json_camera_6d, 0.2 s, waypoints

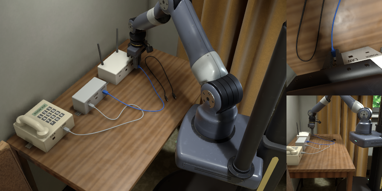R -31 -150 1620, -3 73 68, -52 57 -63, 13. Camera 1842, 2 -72 -69
{"arm": {"position": [-0.031, -0.150, 1.620], "rotation": [0.852, 0.378, -0.362, -0.522, 0.571, -0.633], "gripper": 0.013}}

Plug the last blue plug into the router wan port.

{"arm": {"position": [-0.034, -0.150, 1.624], "rotation": [0.851, 0.382, -0.359, -0.524, 0.574, -0.629], "gripper": 0.007}}
